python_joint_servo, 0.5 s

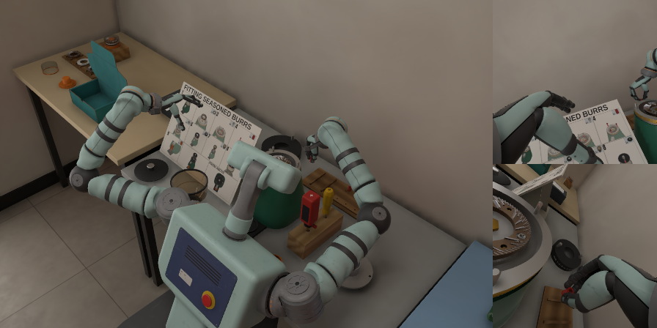R joints 123 31 -55 75 114 -92 39, 603 105 181, 0 -1 -100, 49 87 -1, 6, tips 13 28 104, 20 46 106, 5 46 106. L joints -48 67 126 120 151 -83 59, 332 398 331, 42 -45 -78, -91 -21 -37, 81, tips 13 10 103, 18 -89 104, 3 -89 105. Torso joints 49. Base. Camera -394 -603 1193, 53 54 -66, 72 -69 1
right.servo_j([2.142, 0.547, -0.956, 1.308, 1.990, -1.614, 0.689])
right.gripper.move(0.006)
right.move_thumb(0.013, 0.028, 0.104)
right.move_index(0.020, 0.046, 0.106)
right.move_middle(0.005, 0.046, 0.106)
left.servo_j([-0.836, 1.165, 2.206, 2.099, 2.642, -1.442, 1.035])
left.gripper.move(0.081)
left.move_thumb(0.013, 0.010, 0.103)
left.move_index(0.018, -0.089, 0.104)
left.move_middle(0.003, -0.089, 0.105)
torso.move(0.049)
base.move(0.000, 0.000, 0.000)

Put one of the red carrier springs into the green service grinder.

right.servo_j([2.349, 0.405, -0.978, 1.232, 2.063, -1.670, 0.871])
right.gripper.move(0.000)
right.move_thumb(0.013, 0.032, 0.103)
right.move_index(0.019, 0.045, 0.104)
right.move_middle(0.005, 0.043, 0.104)
left.servo_j([-0.837, 1.166, 2.206, 2.099, 2.642, -1.441, 1.036])
